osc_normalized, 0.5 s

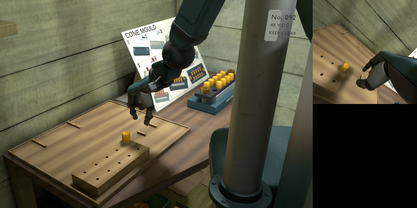R 334 374 98, 1 0 -100, 61 79 0, 16, tips 15 25 124, 15 69 125, 7 43 74. Base. Camera -421 262 515, 89 8 -44, 10 -100 1

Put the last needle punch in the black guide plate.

[-0.216, 0.159, -0.160, 0.006, -0.010, 0.135, 0.67, 0.000, 0.000, 0.000, 0.000, 0.000, 0.000, 0.000, 0.000, 0.000, 0.000, 0.000, 0.000]
